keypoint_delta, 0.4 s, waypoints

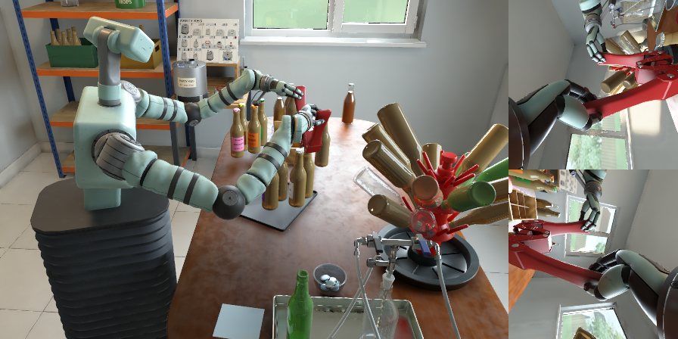R 218 531 1279, 78 44 44, -19 -51 84, 10, tips 11 32 102, 21 54 106, 6 56 106. L 163 532 1495, 90 43 -3, -21 51 83, 10, tips 12 -33 102, 20 -56 105, 5 -57 106. Base. Camera 899, 0 49 87, 100 0 0

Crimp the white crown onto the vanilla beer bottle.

R479478582514496457517523445t505522489i497484494m498484493 L522477419491499543488526555t504478489i498515494m499514493 B500500500
